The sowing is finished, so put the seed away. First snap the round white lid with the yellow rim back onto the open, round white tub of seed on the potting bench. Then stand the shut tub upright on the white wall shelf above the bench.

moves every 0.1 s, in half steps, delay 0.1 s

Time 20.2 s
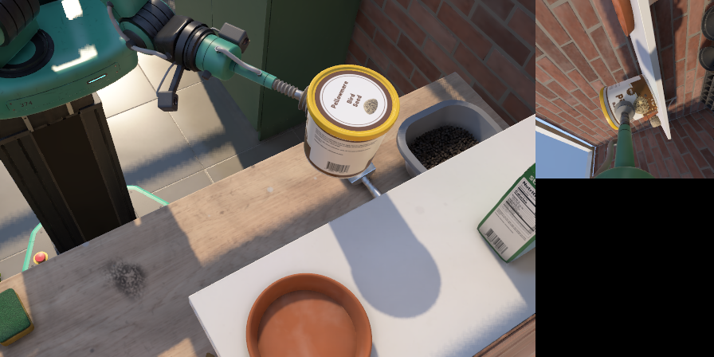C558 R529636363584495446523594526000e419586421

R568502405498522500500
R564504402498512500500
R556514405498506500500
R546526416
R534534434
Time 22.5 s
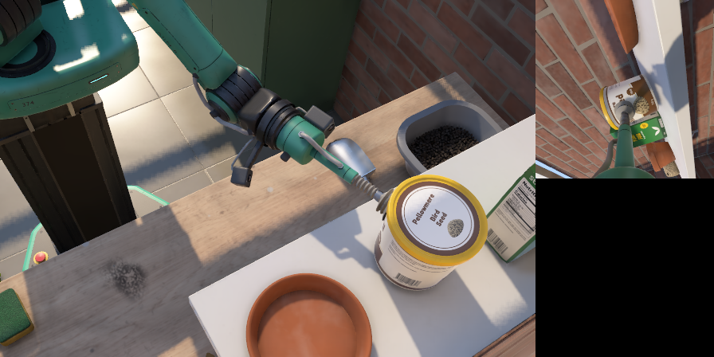C558 R551645331574495433527594522000e445602404

R501510496
R501510496
R501510496
R501514496
R501500496
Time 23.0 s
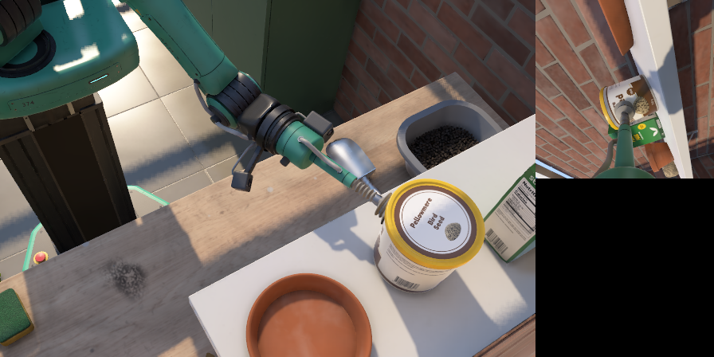C558 R551647331574494433527594521000e446602404

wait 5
R501502496
R501504496
hold
hold
R501504496500500500530
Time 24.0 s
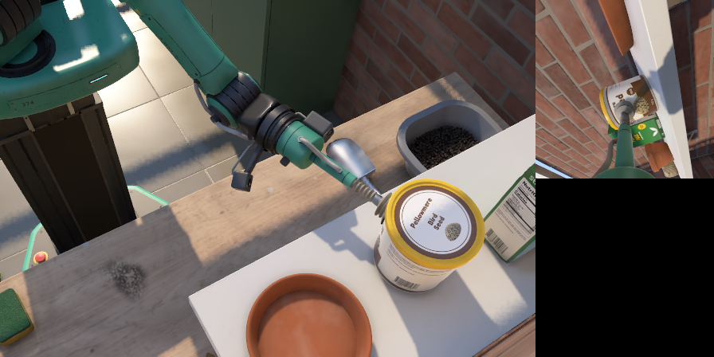C558 R551647331574494433527594522000e446602404

hold
hold
hold
hold
R489490509
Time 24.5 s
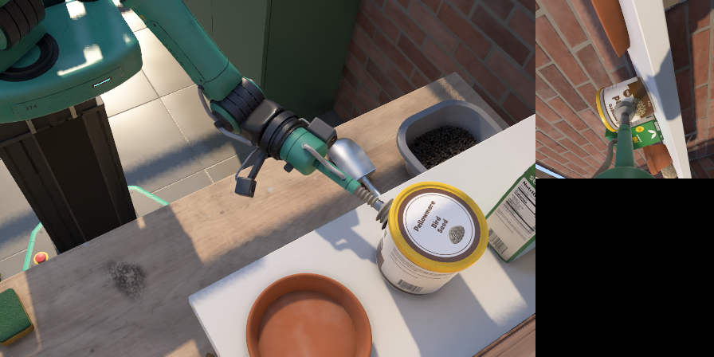C558 R552648330574495433527594522040e445602405

R487492508
R482496512
R471498522
R456498538
R440494552
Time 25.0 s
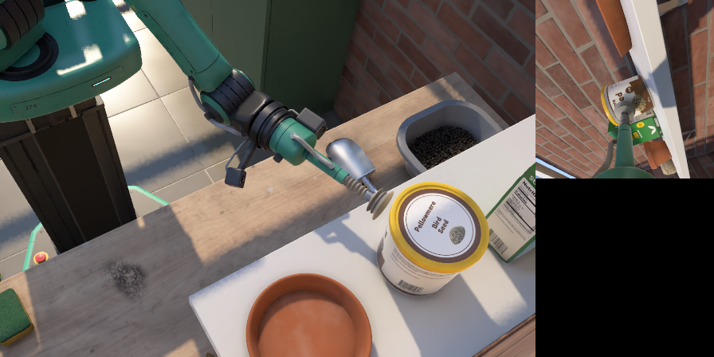C558 R547648335574494433527594522040e441598407

R429488563
R429484563
R433484557
R447486547
R461492533
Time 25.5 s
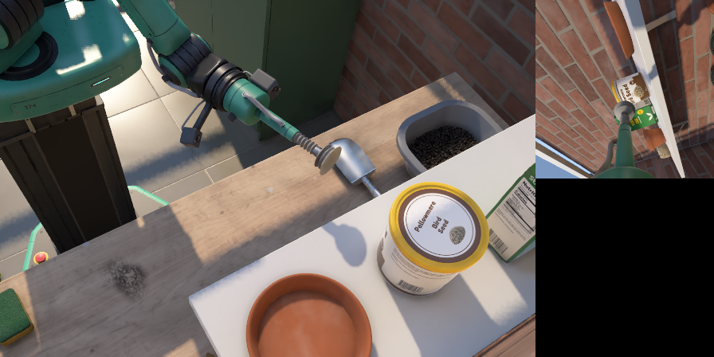C558 R531645349574494433527594522040e431591415

R477494519
R489496507
R496498499
hold
hold
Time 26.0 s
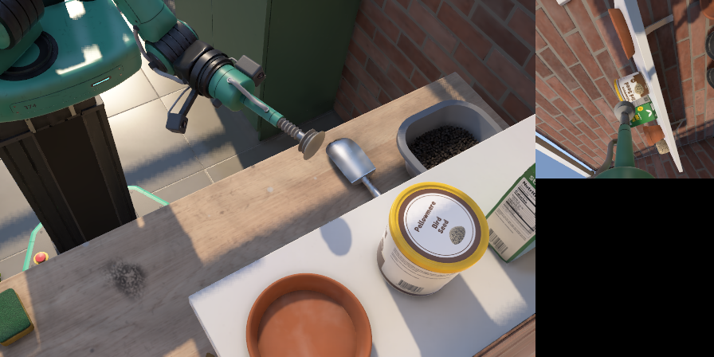C558 R527644352574494433527594522040e426589418

hold
hold
R496496501
R493496503
hold
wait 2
